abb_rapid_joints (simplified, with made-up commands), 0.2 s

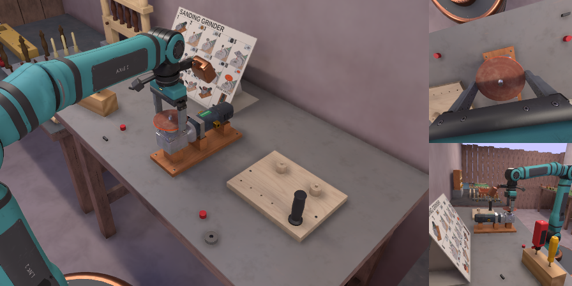R joints -48 -8 107 0 81 17, 398 381 168, 0 0 -100, -52 86 0, 101. Base. Camera 341 -538 810, 16 76 -63, 98 -20 0
MoveAbsJ [-48.4,-8.2,107.5,0.1,80.9,17.3], v10, fine, tool0;
g_MoveTo 100.8;
Set_base [0.0,0.0,0.0];

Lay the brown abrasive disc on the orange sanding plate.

g_MoveTo 110.0;
Set_base [-0.1,0.0,0.0];
